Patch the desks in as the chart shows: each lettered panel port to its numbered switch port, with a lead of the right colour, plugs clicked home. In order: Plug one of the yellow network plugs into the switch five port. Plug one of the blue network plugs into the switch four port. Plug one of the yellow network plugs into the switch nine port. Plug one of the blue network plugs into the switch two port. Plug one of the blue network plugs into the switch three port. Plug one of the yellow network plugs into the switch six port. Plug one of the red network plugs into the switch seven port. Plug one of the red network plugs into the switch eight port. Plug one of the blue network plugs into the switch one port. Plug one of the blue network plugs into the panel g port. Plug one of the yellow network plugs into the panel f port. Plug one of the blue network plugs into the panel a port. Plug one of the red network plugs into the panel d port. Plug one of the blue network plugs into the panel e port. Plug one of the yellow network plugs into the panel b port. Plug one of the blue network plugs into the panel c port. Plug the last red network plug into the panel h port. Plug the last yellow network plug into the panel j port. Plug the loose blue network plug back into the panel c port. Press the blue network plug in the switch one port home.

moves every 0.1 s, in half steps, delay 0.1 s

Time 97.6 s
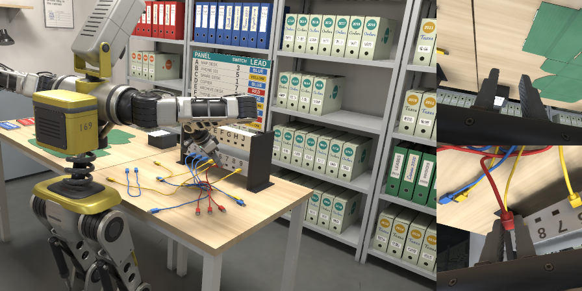C518 R506639610552582526455500589015e520567545 L360624673532587538424500564028e284565611

R490526562500442502500
R505524554500462500500
R516522544500480500500
R523520535500492502500
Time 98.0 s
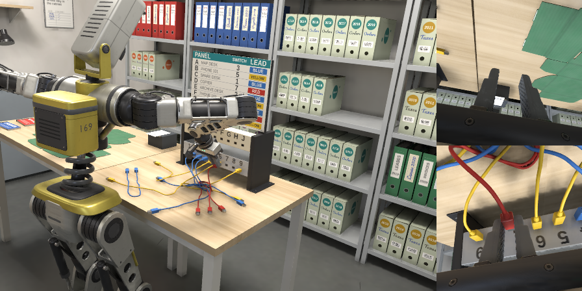C518 R504644623538582543425501566015e520567545 L360624673532587538424500565028e284566611

R522516529
R514510516
hold
hold
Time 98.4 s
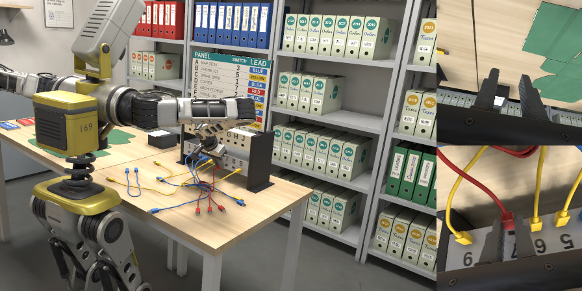C518 R508647628537582544424500564015e519569548 L360624673532587538424500564028e284565611

hold
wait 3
R507500507502500498500
R514500512
R516500514502500498500
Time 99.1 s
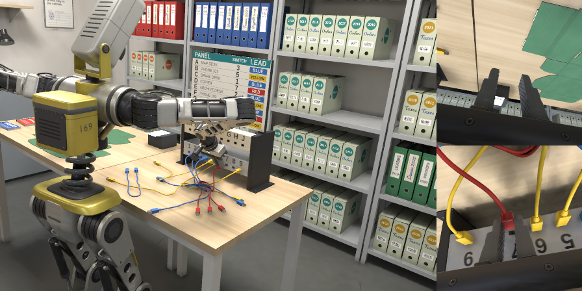C518 R509647628537582544424500565015e519569548 L360624673532587538424500565028e284565611

R514500514
R512500517
R514500516e497494510
R516500518
